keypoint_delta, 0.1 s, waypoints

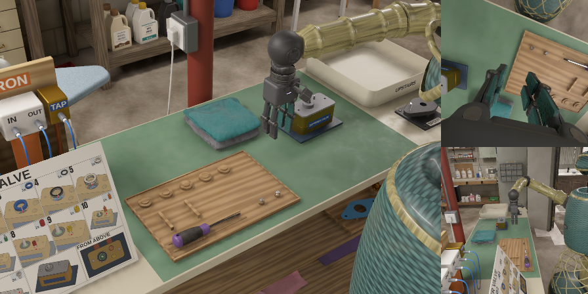R 173 859 1241, 0 100 1, -80 1 -61, 40. Base. Camera 1043, 2 60 80, 100 -3 0

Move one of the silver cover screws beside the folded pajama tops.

R464517426499501498499500498 B500500500
